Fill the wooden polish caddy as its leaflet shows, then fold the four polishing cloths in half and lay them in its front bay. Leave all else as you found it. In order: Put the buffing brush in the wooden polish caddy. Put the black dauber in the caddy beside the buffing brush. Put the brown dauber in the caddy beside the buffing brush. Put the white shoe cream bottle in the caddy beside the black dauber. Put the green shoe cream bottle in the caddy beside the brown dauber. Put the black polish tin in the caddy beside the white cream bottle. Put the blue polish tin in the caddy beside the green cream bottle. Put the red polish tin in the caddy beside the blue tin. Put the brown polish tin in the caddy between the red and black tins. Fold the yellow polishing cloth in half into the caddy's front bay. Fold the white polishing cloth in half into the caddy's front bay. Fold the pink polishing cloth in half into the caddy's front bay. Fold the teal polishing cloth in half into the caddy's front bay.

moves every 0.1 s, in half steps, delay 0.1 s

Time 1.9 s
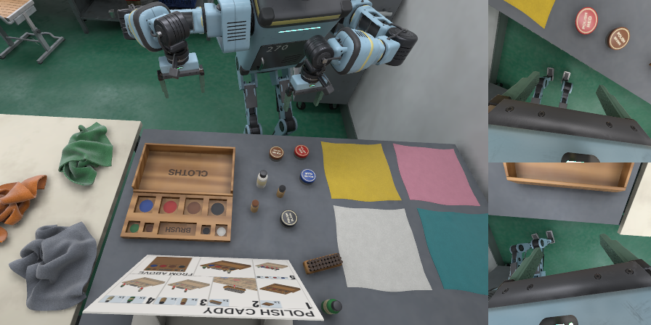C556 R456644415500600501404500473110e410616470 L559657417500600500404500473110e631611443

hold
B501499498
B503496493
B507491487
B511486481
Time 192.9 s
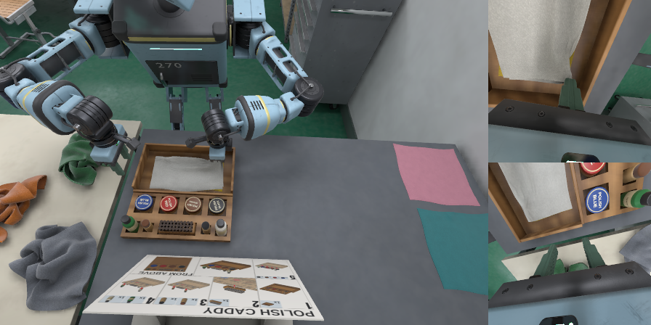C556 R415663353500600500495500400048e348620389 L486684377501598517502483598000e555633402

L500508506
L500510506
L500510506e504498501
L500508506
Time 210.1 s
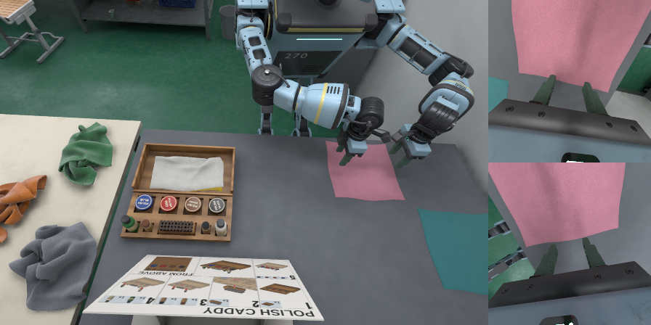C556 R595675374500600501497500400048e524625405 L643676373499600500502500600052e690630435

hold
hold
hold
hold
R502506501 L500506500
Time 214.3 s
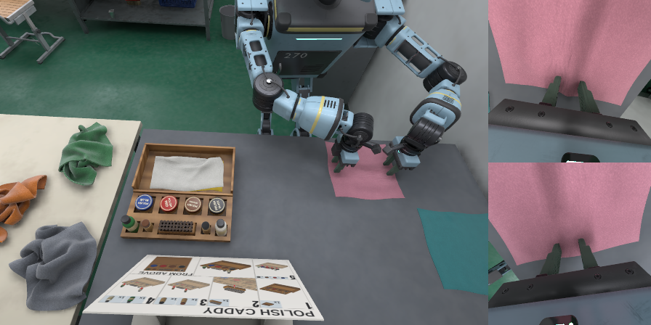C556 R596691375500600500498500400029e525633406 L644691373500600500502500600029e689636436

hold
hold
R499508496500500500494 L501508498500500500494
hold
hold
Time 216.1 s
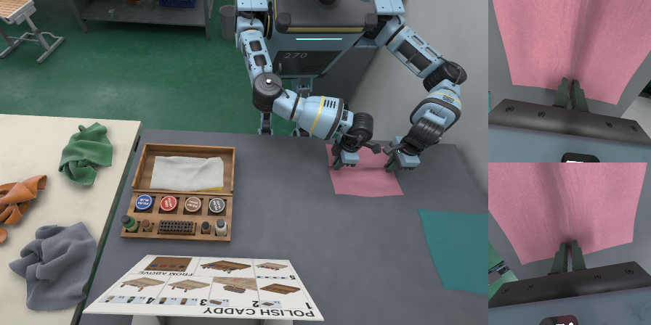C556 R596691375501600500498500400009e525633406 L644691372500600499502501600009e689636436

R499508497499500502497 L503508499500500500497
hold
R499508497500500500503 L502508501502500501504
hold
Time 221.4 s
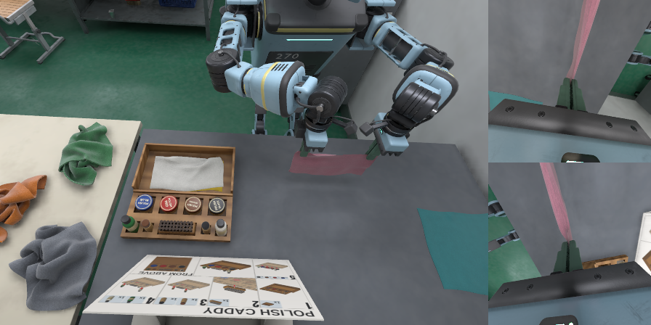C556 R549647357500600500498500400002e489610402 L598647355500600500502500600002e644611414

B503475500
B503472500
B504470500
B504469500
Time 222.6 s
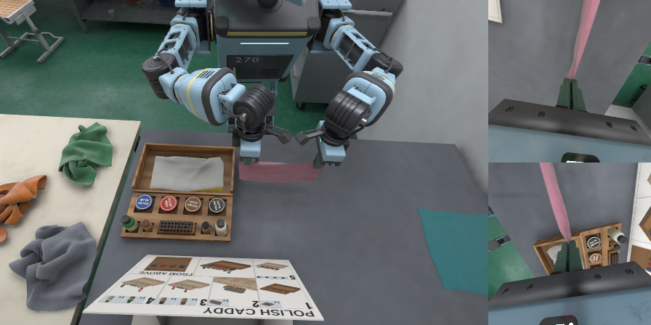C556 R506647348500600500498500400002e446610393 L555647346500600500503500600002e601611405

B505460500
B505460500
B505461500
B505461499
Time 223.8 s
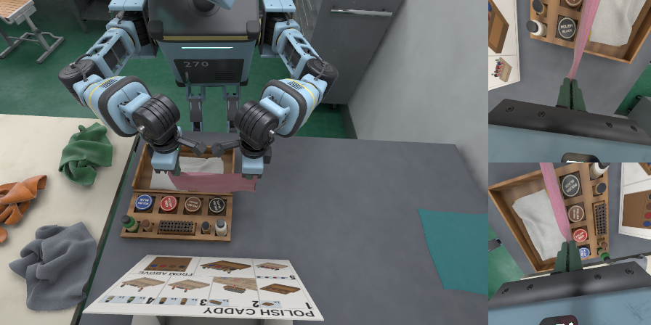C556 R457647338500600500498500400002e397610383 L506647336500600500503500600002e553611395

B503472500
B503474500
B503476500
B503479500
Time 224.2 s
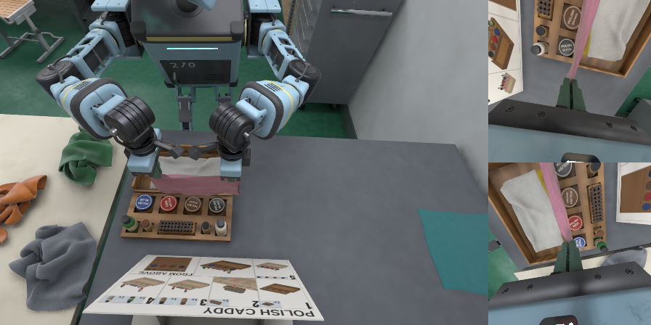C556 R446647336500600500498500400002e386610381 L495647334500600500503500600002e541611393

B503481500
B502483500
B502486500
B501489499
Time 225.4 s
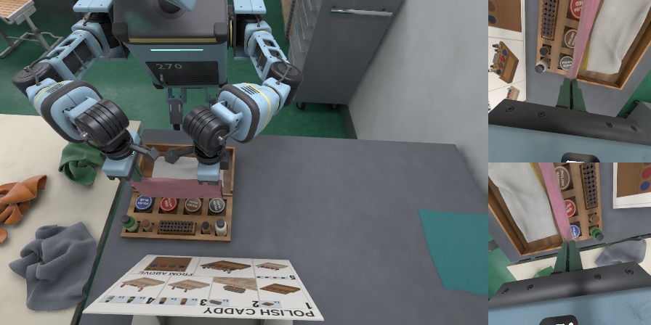C556 R435647333500600500497500400002e376610379 L485647332500600500503500600002e531611391

R500500500
hold
L500500500
hold
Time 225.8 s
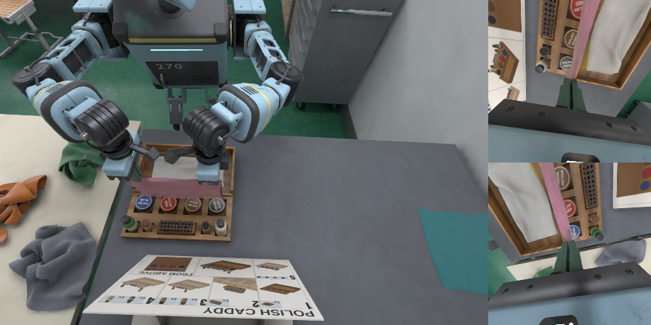C556 R435647333500600500497500400002e376610379 L485647332500600500503500600002e531611391

hold
hold
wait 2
R498504499 L500502500
R496508499 L497508501
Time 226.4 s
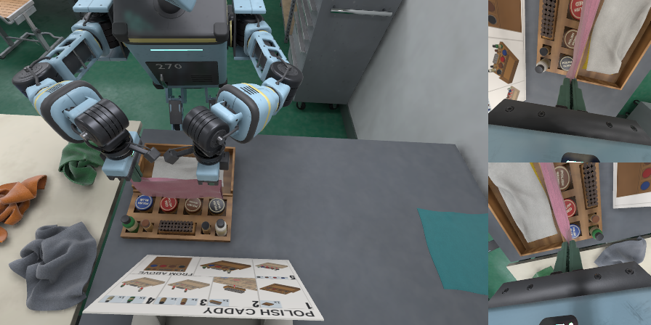C556 R435647333500600500497500400002e376611379 L485647332500600500503500600002e531611391

R494516500 L494516500
R491522501 L494522500
R491526501 L491524503
R492528504498500499500 L492526506498500499500
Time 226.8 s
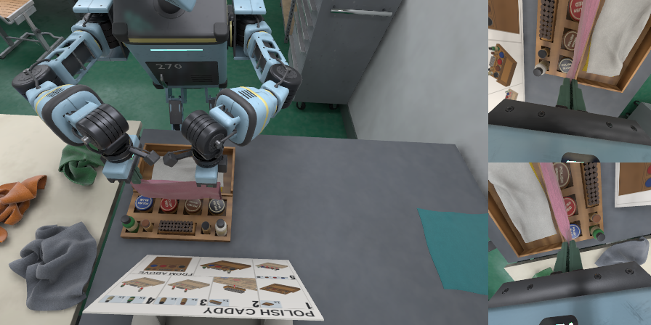C556 R434651334500600500497500400002e373613379 L483652332500600500503500600002e531614390

R493530508494502500500 L494526511494500500500
R497528516492502499500 L497528516491500501500
R499526523487500500500 L499526521487500500500
R500524525485500501500 L500524525485500499500
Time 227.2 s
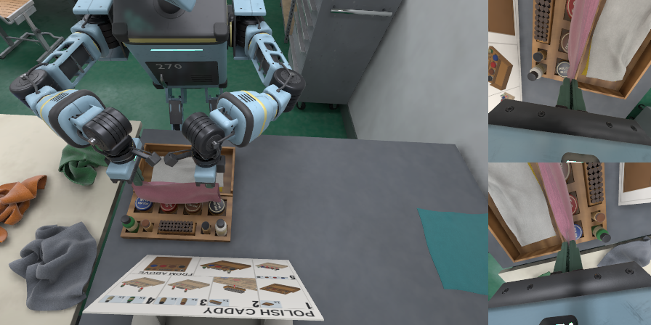C556 R433658337500600493497493400002e368617380 L482658335500600493503507600002e536618392

R499524527485500501500 L501524530485500501500
R501524528487500500500 L501522528487500502500
R501524528487500500500 L499522527487500500500
R501522528487500502500 L499522527485500499500
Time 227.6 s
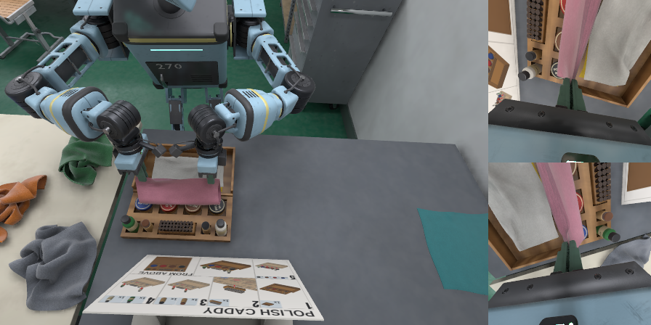C556 R433663343500598482497482402002e362621381 L482663341499598482503518598002e544622395

R501522530487500502500e484504505 L501522530485500499500
R501520530485500499500 L502520530487500500500
R501518530485500499500 L501518530487500502500e527506515
R501520530487500500500 L501520530487500502500
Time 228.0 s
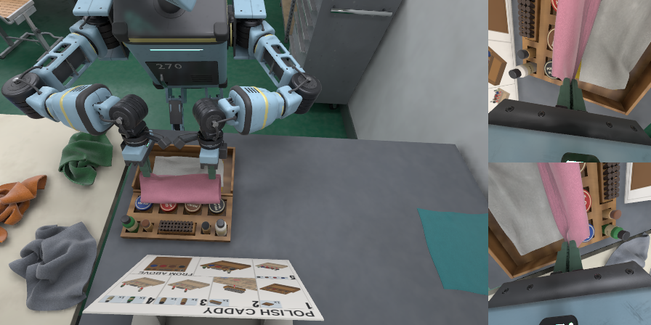C556 R433667349499596472497472404002e358622382 L482667348499596472502528596002e551625399

R501520530487500500500 L501520530487500500500
R501520530489500501500 L501520530487500500500
R501518530489500503500 L501518528487500500500
R501518528489500503500 L501518528489502501500
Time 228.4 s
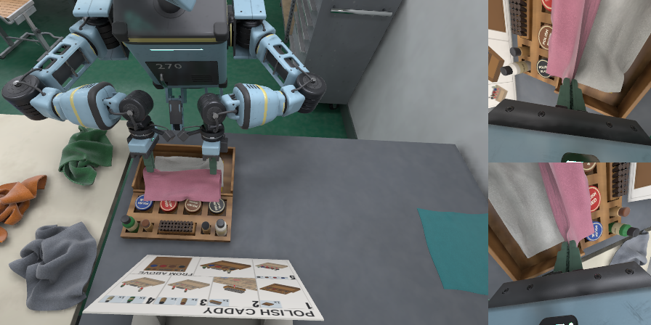C556 R433672356499593463497463407002e357625383 L482671354499593463502537593002e555628402

R501518528489498501500 L501518528489500501500
R501518528489500501500 L499516527489500501500
R499518527489500501500 L499516527490500499500
R502516526489500501500 L502518526490500499500
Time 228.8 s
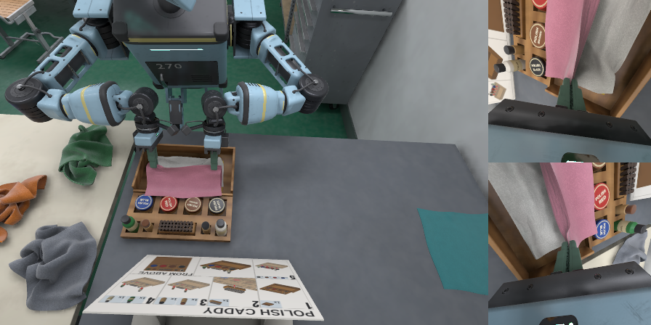C556 R434675362499590455497455411002e357628384 L482675361498589455503545589002e558631404

R502516526489500501500 L502518526489500501500
R502516526489500501500 L500516525489500501500
R501516523492500499500 L501514523492500499500
R499514523494500500500 L499514523496500501500
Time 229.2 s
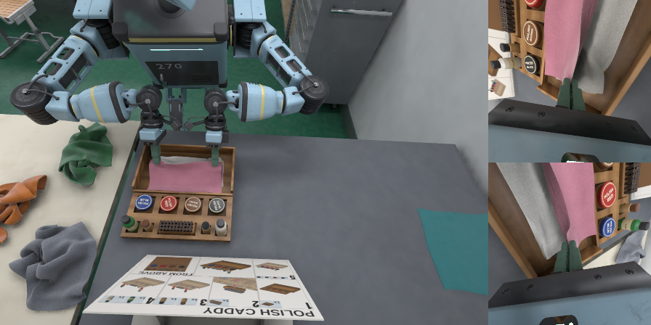C556 R434679367499586449497449414002e358631384 L483679366498586449503551586002e560634406

R499514521496500501500 L499514521496500501500
R501516522497500501500 L500514519
R500514519497500501500e507504498 L500514519498500499500
R501512517 L501514517498500499500
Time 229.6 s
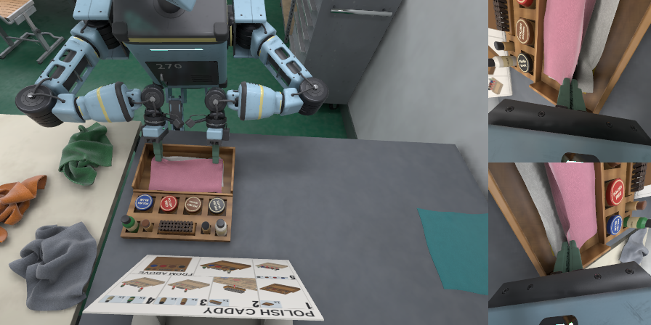C556 R434682372498585447498447416002e359633384 L483682371498585447502553585002e561637407

R501508511498500499500 L500510513498500499500
R499506508 L501506509498500499500
hold
hold
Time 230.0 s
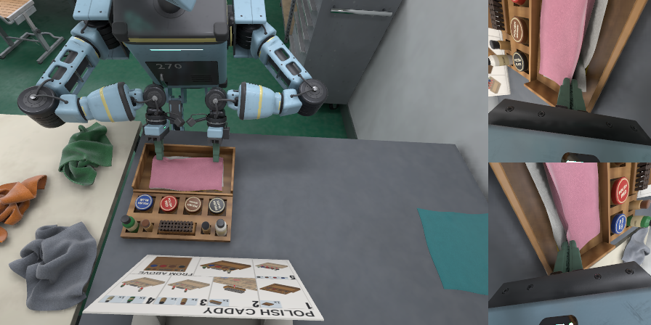C556 R434683374498584446497446416002e360634384 L483683373498584446503554584002e561638408

hold
R500500500500500500518 L500500500500500500518
hold
hold
hold
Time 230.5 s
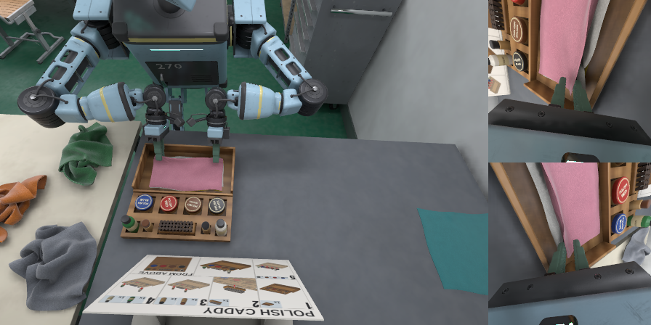C556 R434683374498584446497446416020e360634384 L483683373498584446503554584020e561638408

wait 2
R501498503 L499496502
R501494504 L499492504e501490496
R501486509 L499486508
R500480513 L500482513
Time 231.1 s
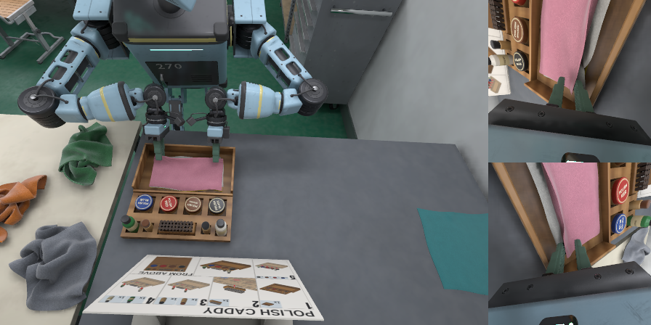C556 R434683375498584446497446416020e360633383 L483682373498584446503554584020e561637407

R501476515e509472492 L501476515
R501474515e510456491 L501474515
R502474513e510448491 L501474515
R501472511504500499503e508446494 L501472511504500499503
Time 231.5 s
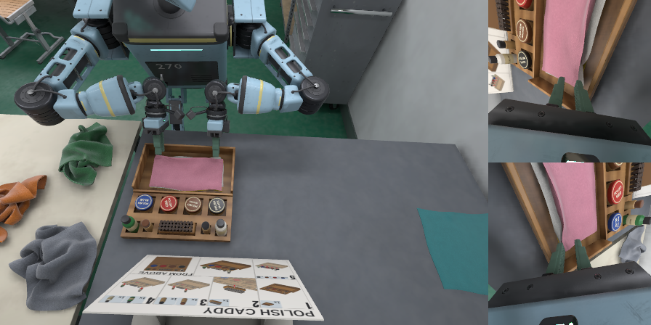C556 R434677378498584446497446416020e362625382 L483677377498584446503554584020e561634407

R498460499515500501500 L501460498515498501500
R496448486523500499503 L503450484525498500508
R487452475528498499500 L512452470528500499500
R477464469528498499504 L522464459525500500511
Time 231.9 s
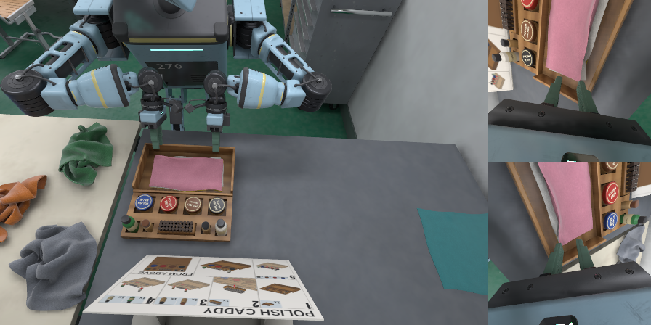C556 R433668377499590456498456410026e357617383 L484668375499590457502543590031e561627405

R467478468522500499500 L539478448521500501500
R463490466517500499504 L552492439517500499511
R459498465515500501500 L555498436515500499500
R457500464515500501503 L556498434515498501512
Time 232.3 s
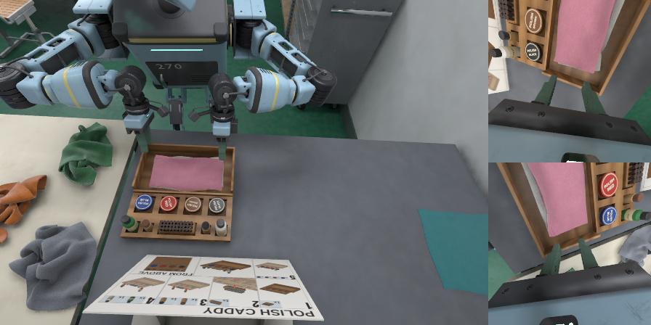C556 R426664370500596472498472404034e348616387 L493664363499596472502528596053e564625407

R456500466515500501500 L555498436515498501500
R455498466515500501504 L555498436515500499511e499486497
R455498466515500499500 L555498438513500498500
R455498466513500498504 L555500438513500498511
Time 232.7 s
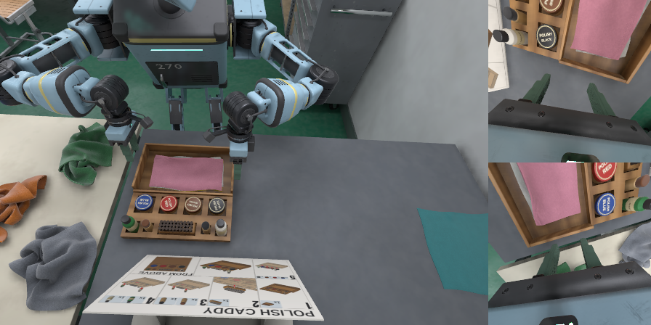C556 R416663362499598483498483402041e341617390 L505663349499599483502517599076e563622407

R457498464513500500500e481492513 L555500436513500500500
R457498464515500501504e487494508 L553498437513500500510
R458496467515500501500e489498507 L552498439513500498500
R461498472513500500500 L546500446513500498503
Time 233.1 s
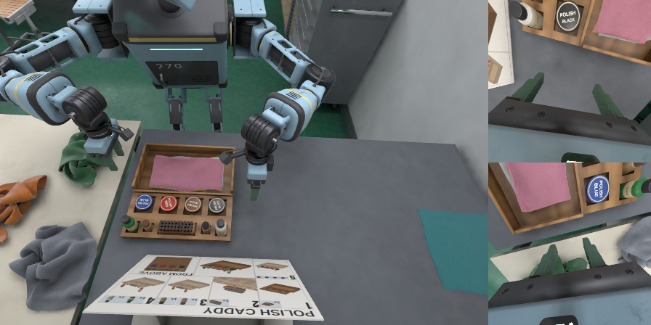C556 R407663354500600494498494400049e338616392 L516663335499600494502506600097e557621402

R472496478508500501500 L532494460509500499500
R483502488 L520502477
R494500494502500501500 L510500489
L503500497500498500500
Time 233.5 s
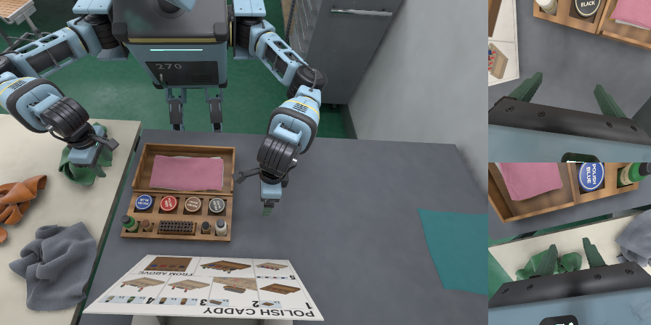C556 R402663350500600499499499400049e337616393 L523663328500600500502500600100e551619399

hold
hold
hold
B500501500
B501504500
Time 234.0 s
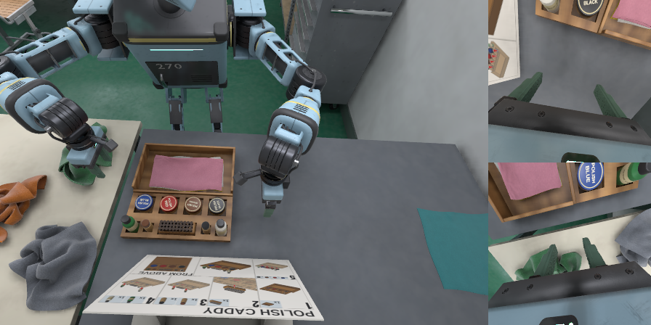C556 R402663350500600500499500400049e337616393 L523663327500600500501500600100e551619398

B502507500
B502509500
B503511500
B504513500
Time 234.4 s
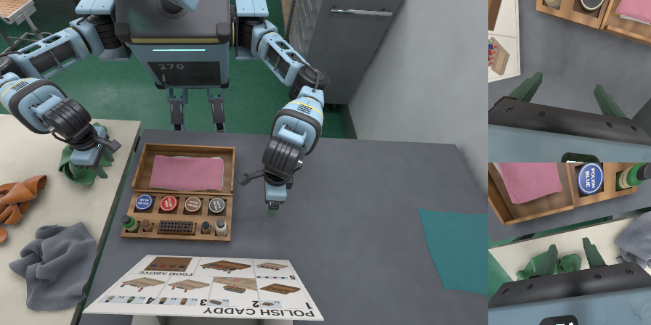C556 R405663350500600500499500400049e341616392 L526663327500600500501500600100e555619398

B504516500
B505519500
B506521500
B506522500
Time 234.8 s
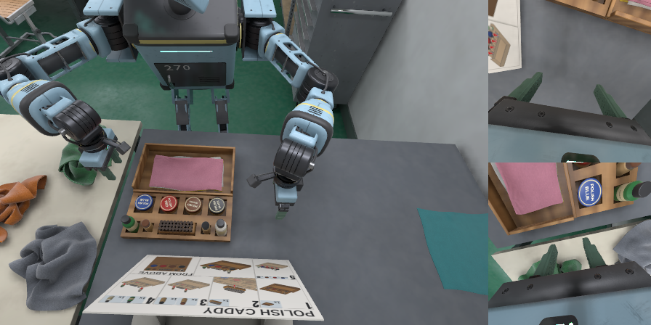C556 R412663348500600500499500400049e349616390 L534663326500600500501500600100e563619396

B506524500
B507527500
B507529499
B508530499
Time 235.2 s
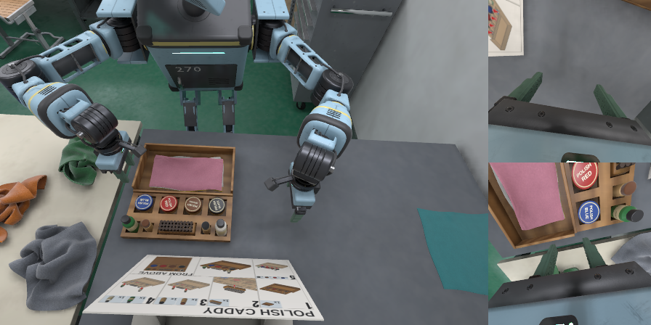C556 R423663346500600500499500400049e361616389 L545663324500600500501500600100e575619394

B509532500
B509533500
B509535500
B509536500
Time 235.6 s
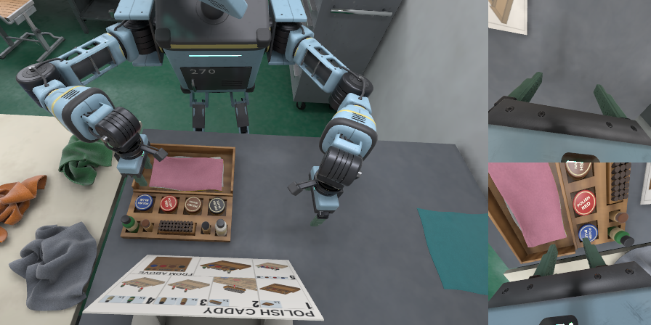C556 R438663343500600500498500400049e376616386 L559663321500600500502500600100e590619391

B510537500
B510537500
B510538500
B510539499
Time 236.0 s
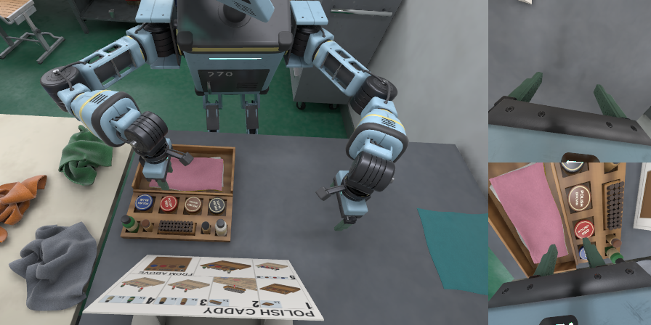C556 R454663340500600500498500400049e392616383 L576663317500600500502500600100e607619388

B510539499
B511540500
B511540500
B511540500
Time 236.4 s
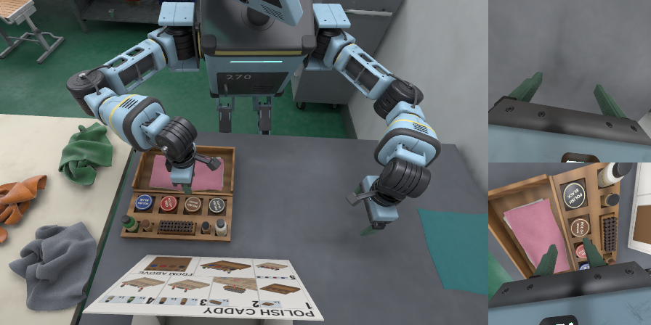C556 R472663337500600500498500400049e410616379 L593663314500600500502500600100e624619385

B510540500
B510539500
B510539500
B510538500
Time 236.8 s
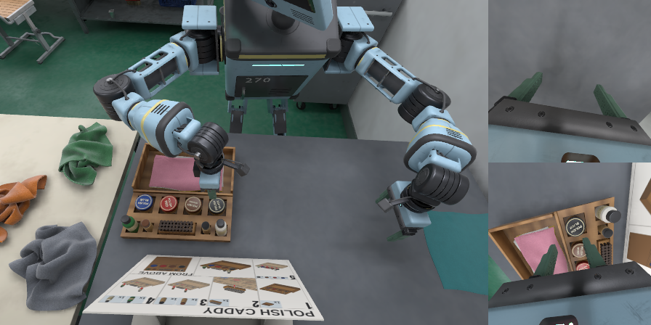C556 R490663334500600500498500400049e428616376 L611663311500600500502500600100e642619381

B510537499
B510535499
B509534500
B509533500
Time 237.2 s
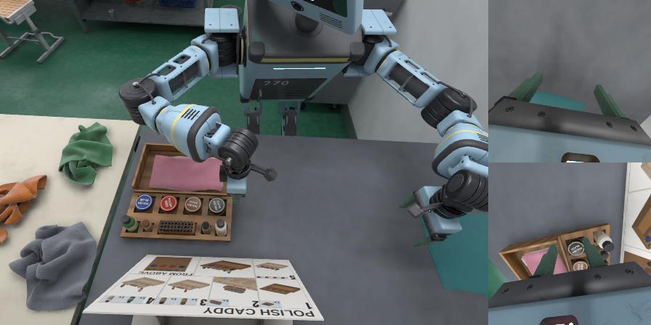C556 R506663331500600500498500400049e444616373 L627663307500600500502500600100e658619378

B508532500
B508531500
B508529500
B507527500
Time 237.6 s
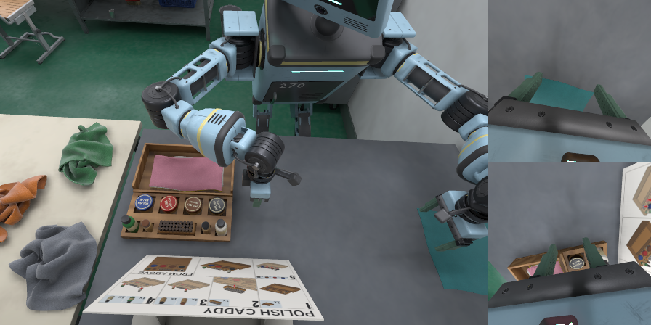C556 R520663328500600500498500400049e457616371 L641663305500600500502500600100e672619375

B506524500
B506522500
B506521500
B505519500
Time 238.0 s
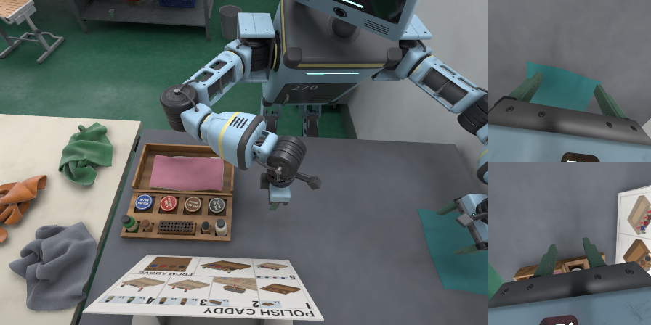C556 R531663326500600500498500400049e468616369 L652663303500600500502500600100e682619373

B504516500
B503513499
B503511499
B503509500
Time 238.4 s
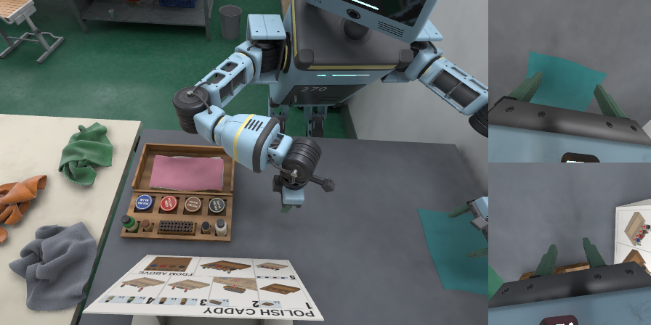C556 R537663325500600500498500400049e474616368 L658663302500600500502500600100e688619372

B502507501
hold
B500501500
hold
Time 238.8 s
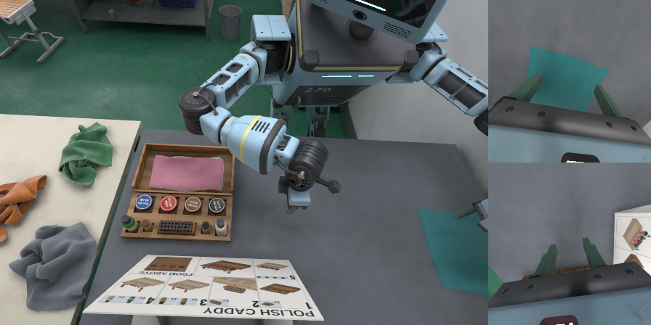C556 R540663324500600500498500400049e476616367 L661663301500600500502500600100e690619372

hold
hold
hold
hold
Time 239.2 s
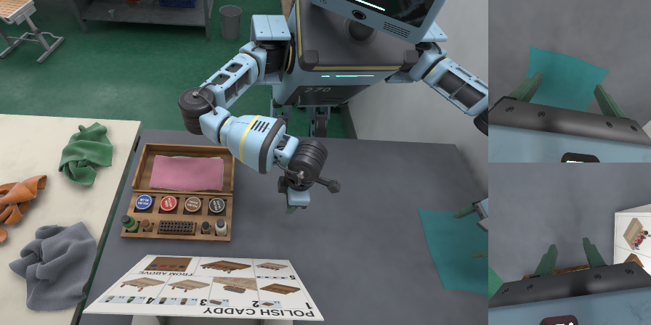C556 R540663324500600500498500400049e476616367 L661663301500600500502500600100e690619372

L500510500
L502524501
L504544499
L504560499
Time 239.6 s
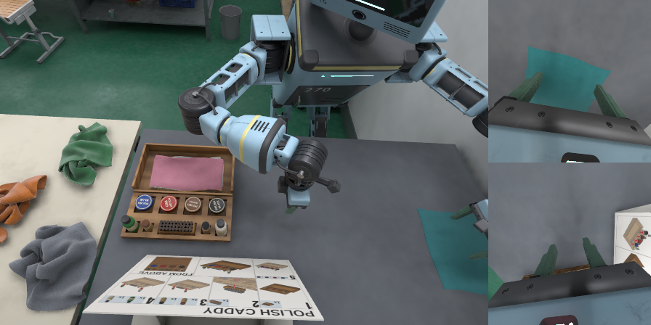C556 R540663324500600500498500400049e476616367 L661668301500600500502500600100e690622372

L503572499
L503574499
L503560499
L502544501
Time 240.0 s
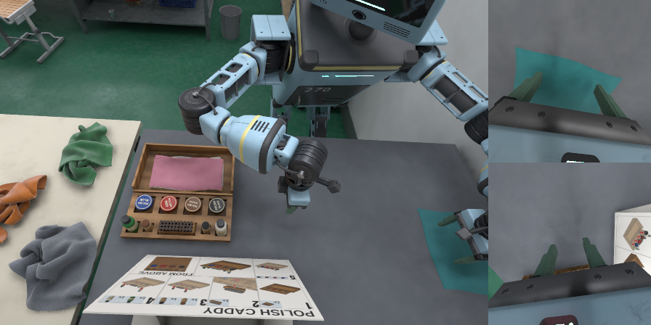C556 R540663324500600500498500400049e476616367 L662683301500600500502500600100e690629373

L500534500
L500530500
L500522500
L500514500
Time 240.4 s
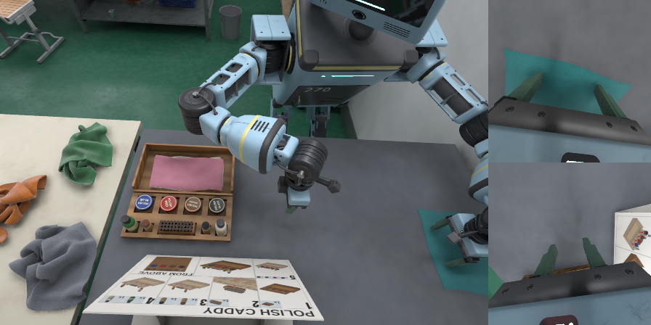C556 R540663324500600500498500400049e476616367 L662689301500600500502500600100e690632373

hold
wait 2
L500500500
L500504500
hold
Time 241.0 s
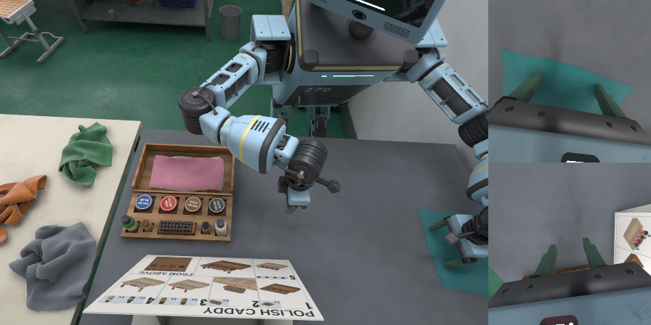C556 R540663324500600500498500400049e476616367 L662690301500600500502500600100e689633373

L500504500
L500506500
L500506500
L500504500
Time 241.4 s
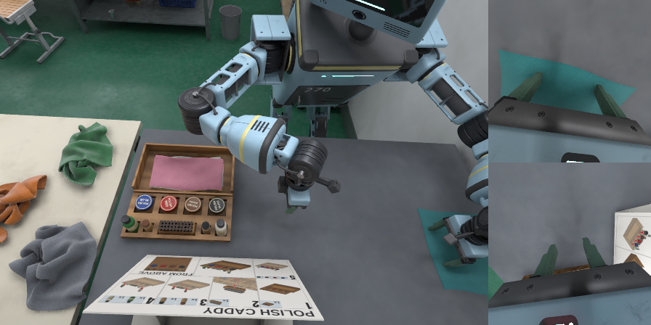C556 R540663324500600500498500400049e476616367 L662691301500600500502500600100e689633373

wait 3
L496504501
L489504501
L478504501
L468506502
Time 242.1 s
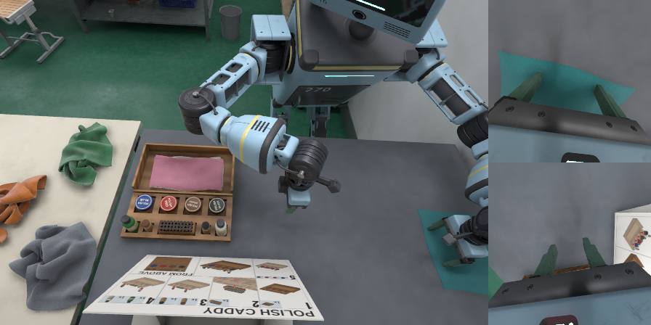C556 R540663324500600500498500400049e476616367 L660691301500600500502500600100e688633373

L460506501
L455504502
L454506504
L454506504
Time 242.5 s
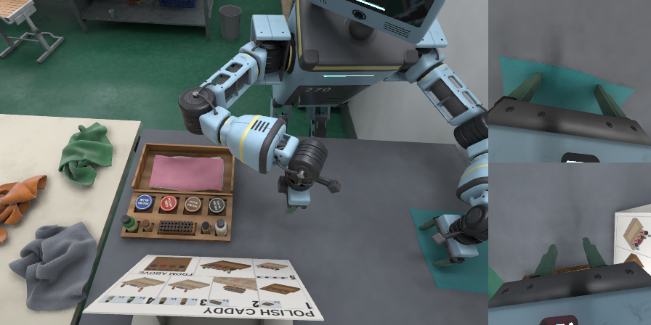C556 R540663324500600500498500400049e476616367 L652691301500600500502500600100e685634371

L453506503500500500500
L455506502
L453506503
L454506504
